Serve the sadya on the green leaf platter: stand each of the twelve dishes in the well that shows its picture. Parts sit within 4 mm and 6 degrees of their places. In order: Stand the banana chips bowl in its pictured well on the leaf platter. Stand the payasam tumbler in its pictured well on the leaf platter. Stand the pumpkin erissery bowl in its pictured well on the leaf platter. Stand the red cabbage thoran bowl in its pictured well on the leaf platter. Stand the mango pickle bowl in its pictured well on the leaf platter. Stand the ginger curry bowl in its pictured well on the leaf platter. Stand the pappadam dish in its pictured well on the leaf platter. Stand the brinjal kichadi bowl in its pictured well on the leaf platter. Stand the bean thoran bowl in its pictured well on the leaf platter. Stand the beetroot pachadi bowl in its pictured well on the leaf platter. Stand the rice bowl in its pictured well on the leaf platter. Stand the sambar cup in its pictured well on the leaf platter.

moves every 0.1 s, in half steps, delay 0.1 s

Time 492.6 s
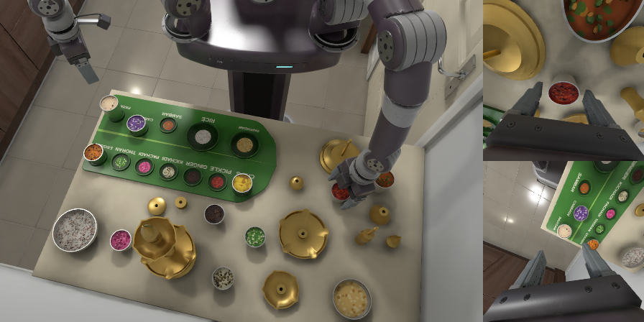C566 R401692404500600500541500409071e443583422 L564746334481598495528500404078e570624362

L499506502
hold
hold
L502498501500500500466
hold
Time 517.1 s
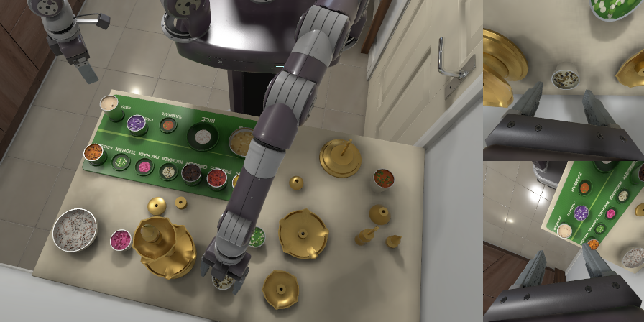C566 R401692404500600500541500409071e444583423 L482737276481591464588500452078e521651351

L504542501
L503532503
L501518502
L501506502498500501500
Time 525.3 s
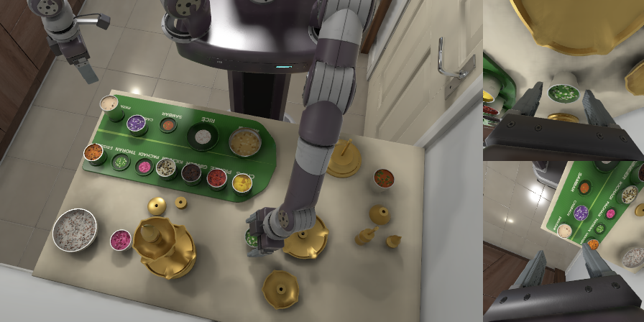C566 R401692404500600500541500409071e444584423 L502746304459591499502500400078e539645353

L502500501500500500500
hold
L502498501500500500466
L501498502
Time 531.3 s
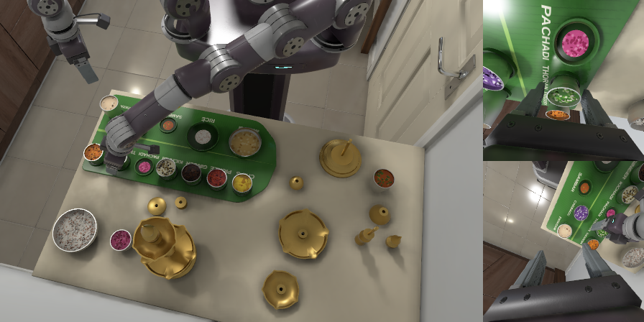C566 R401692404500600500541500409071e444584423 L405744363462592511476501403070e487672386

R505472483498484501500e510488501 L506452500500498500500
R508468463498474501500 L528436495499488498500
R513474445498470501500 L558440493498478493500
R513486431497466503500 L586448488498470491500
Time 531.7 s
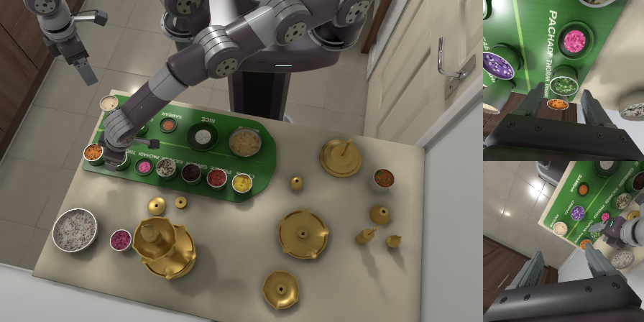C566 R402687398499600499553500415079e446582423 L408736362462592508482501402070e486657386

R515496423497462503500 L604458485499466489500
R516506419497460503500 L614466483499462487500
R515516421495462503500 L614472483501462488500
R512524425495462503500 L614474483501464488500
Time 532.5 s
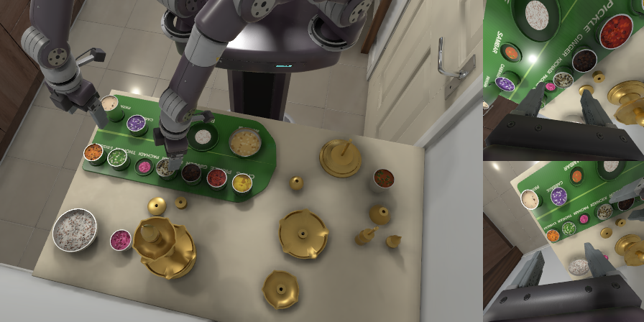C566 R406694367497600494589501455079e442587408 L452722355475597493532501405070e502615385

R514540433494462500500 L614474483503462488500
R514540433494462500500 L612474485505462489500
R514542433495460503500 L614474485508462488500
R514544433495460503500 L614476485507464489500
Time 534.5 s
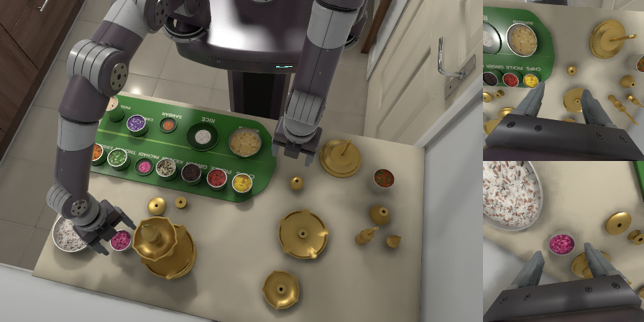C566 R417736304515598486569499572079e432639363 L527705345500600500594499465070e542591383

hold
hold
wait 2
R502514501498500501500
R502530501
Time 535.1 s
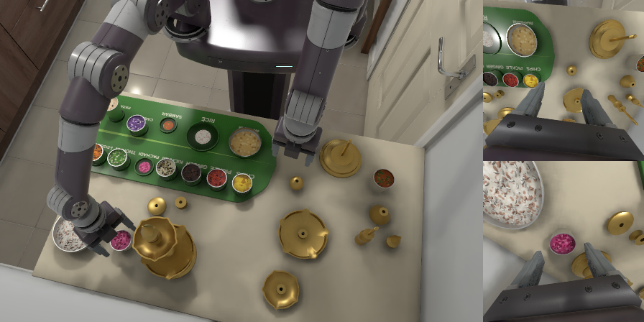C566 R417737304515598486569499572079e432640362 L527705345501600500594499465070e542591383

R503540503
R503538503
R501530502
R501518502
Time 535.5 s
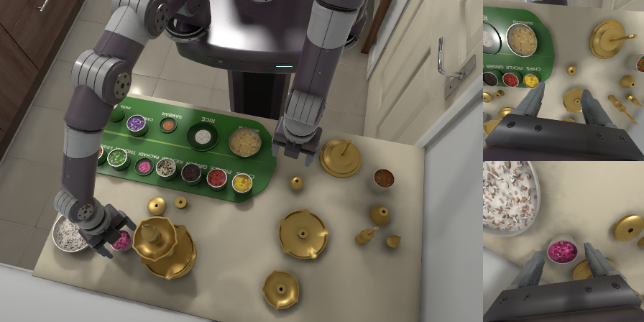C566 R417744304515598486569500572079e432645362 L527705345501600500594499465070e542591383

hold
hold
hold
R502498501500500500466
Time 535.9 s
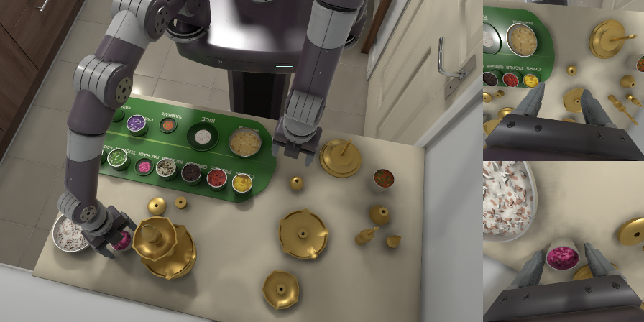C566 R417747304515598485569500572079e431647361 L527705345501600500594499465070e542591383

hold
hold
R501498502
R501494502
R501476504500498500500
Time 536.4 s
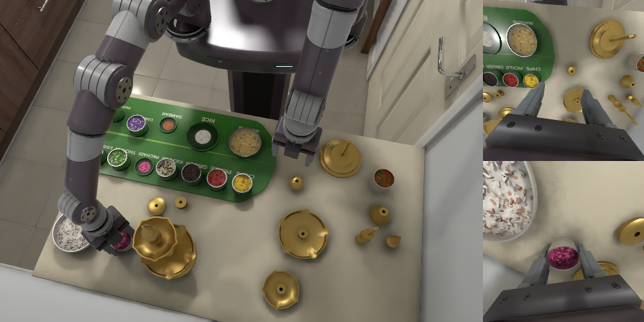C566 R417747303515598485569500572055e432648361 L527705345501600500594499465070e542591383

R503456513500494500500
R509450544500486500500
R514458578500478500500e497418526 Le501504498
R518470602500474500500
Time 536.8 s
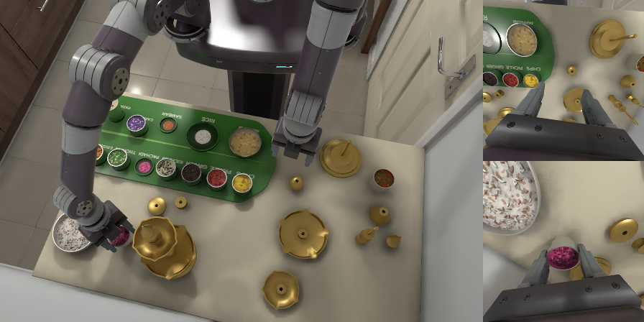C566 R418740307516598486566501576055e432639363 L527705345501600500594499465070e542591383

R521478613502470501500
R520484617502468501500
R520486617502468499500
R521488620502468499500
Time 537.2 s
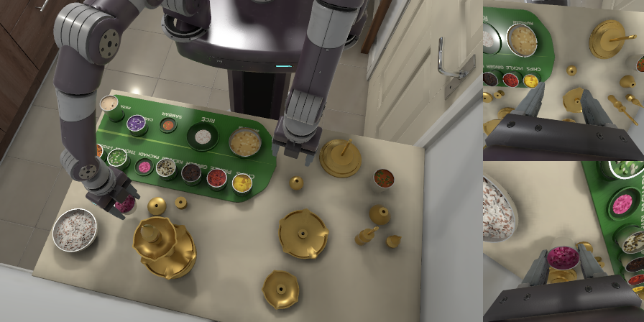C566 R421736329518598488549502587055e431624372 L527705345501600500594499465070e542591383

R521488615502470501500
R518492600502474501500
R515496581502478501500
R510500555502486499500
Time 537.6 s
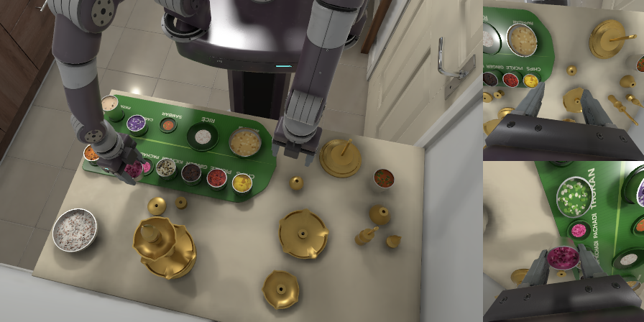C566 R425733351520598492530502595055e431616382 L527705345501600500594499465070e542591383

R505500528502492501500
R503500511
R503498505
hold
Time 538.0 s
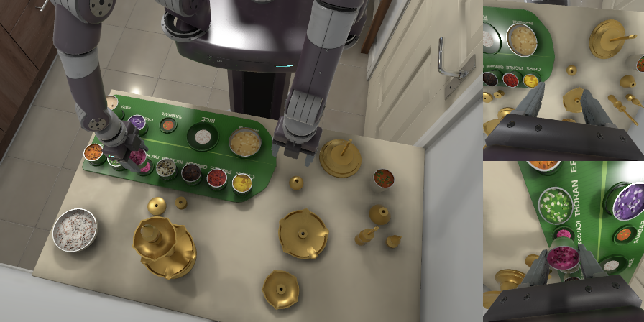C566 R426734358520598494523501597055e431614384 L527705345501600500594499465070e542591383

hold
hold
R503516503
R505534503
R505542503
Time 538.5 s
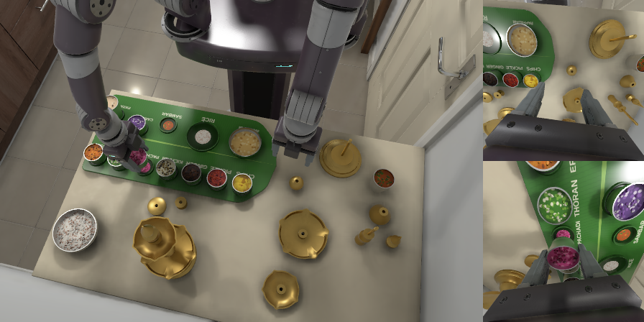C566 R427735359520598495523500597055e431615384 L527705345501600500594499465070e542591383

R503538503
R501528502
R501518502
R501508502
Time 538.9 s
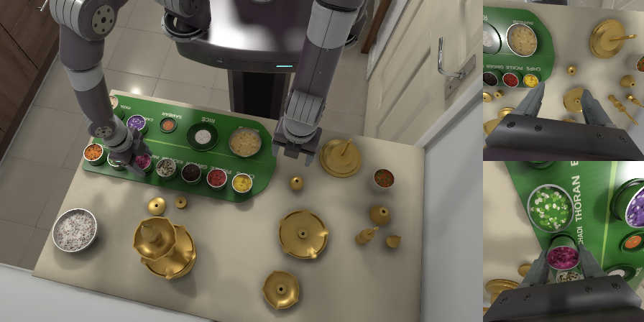C566 R427743359520598495523500597055e429622382 L527705345501600500594499465070e542591383

R501502502500500500515
hold
hold
R502498501
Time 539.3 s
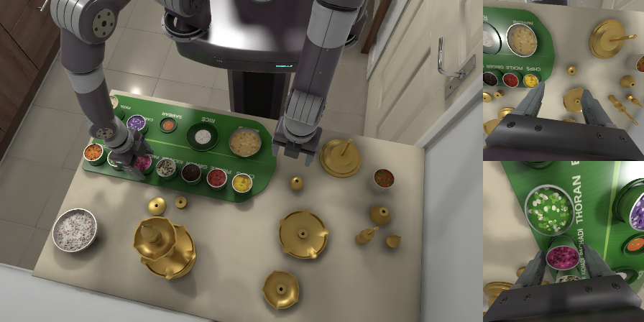C566 R427745359520598495523500597070e429623381 L527705345501600500594499465070e542591383

hold
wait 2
R501478502
R498456499
R480448480502504509500
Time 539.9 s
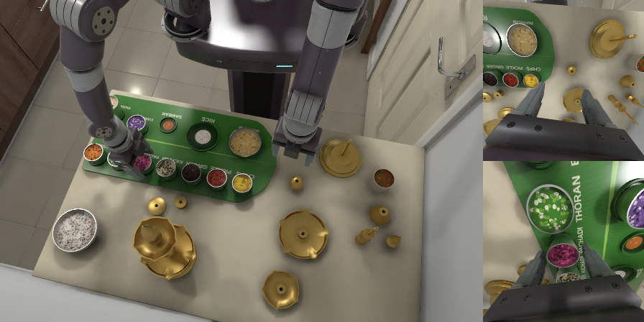C566 R427742359520598495523501597070e429622382 L527705345501600500594499465070e542591383

R462454458504510516500
R444470439505514520500
R433482428506516522464
R427492424508516525500
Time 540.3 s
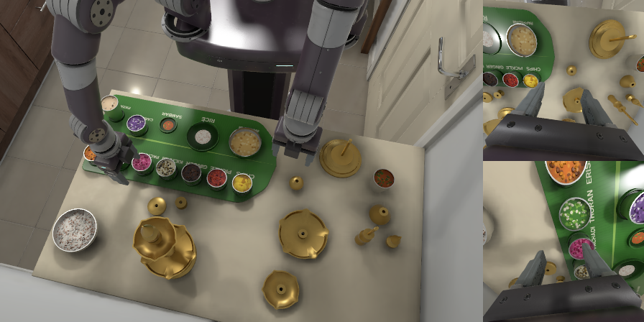C566 R418734350509600497530500595065e431616380 L528705345501600500594499465070e542591383

R425496424510516525500
R425500426510516525500
R426500428508516525500
R438500438507514521500
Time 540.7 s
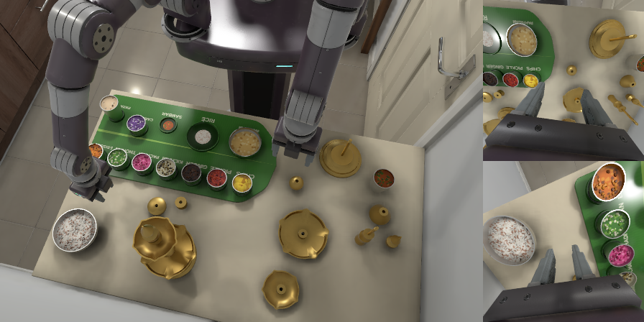C566 R402734334492600504541499591034e430623372 L527705345501600499594499465070e542591383

R451498450506512516500
R469498469505508512500
R484498483502504507500
hold
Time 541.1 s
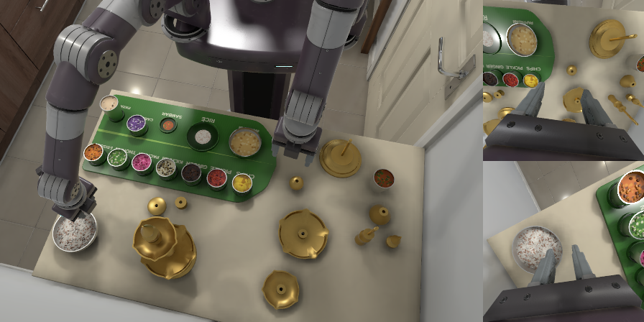C566 R393734325483598510548499588034e429633366 L527705345501600500594499465070e542591383

R500498500499500502500
hold
hold
hold
hold
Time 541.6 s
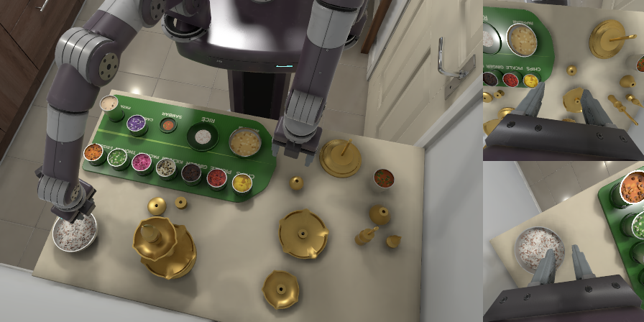C566 R392734324482598510548500588034e429634365 L527705345501600500594499465070e542591383

hold
R503496503
hold
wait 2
R501512502
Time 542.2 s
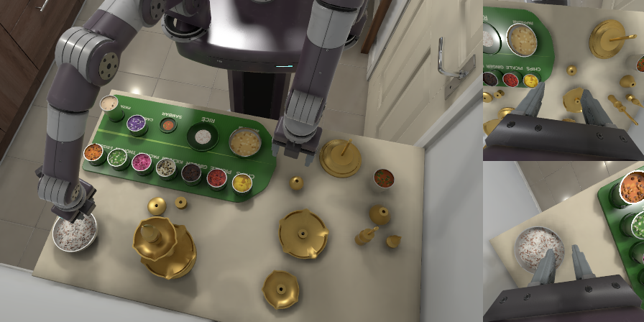C566 R393734324482598510548500588034e429634366 L527705345501600500594499465070e542591383

R501528502
R501538502
R501536502
R503528503
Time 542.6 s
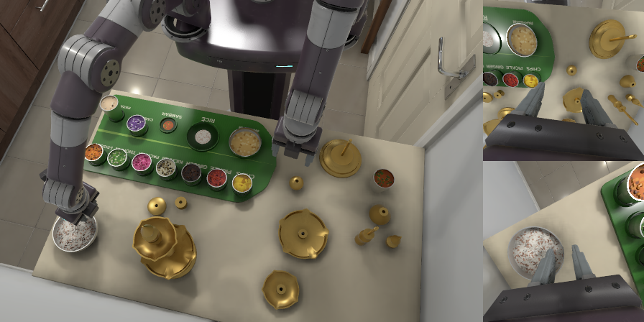C566 R392740324482598510548500588034e428638365 L527705345501600500594499465070e542591383

R501516502
hold
hold
R503498503500500500466
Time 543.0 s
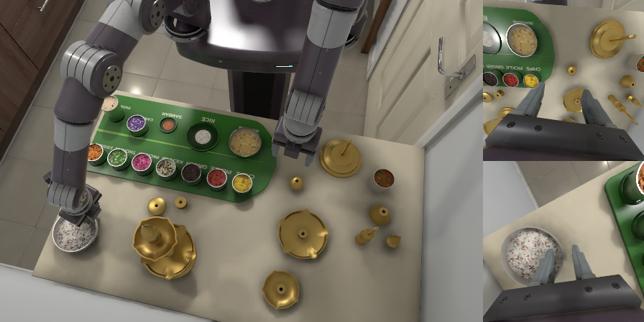C566 R392743324482598510548500588034e428641364 L527705345501600500594499465070e542591383

hold
hold
hold
R501494502
R501476502499502502500
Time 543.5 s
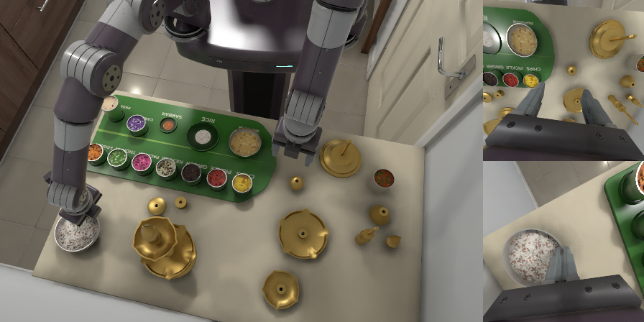C566 R393743324482598510548500588004e428641364 L527705345501600500594499465070e542591383

R505454503499506502500
R524440513499518502500
R545440527500528500500
R562446538498536499500
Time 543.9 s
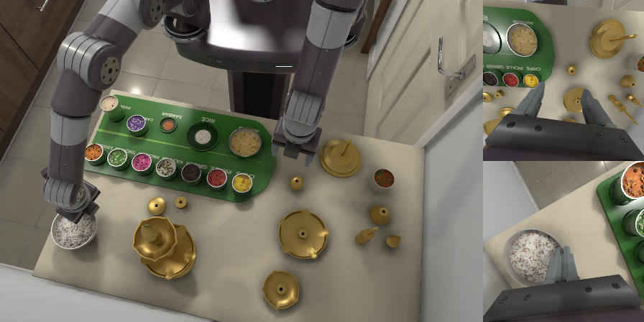C566 R394737326482598511553500585004e429635365 L527705345501600500594499465070e542591383

R571454544498540499500
R577462546501542498500
R576468548501540498500
R578472548501540498500
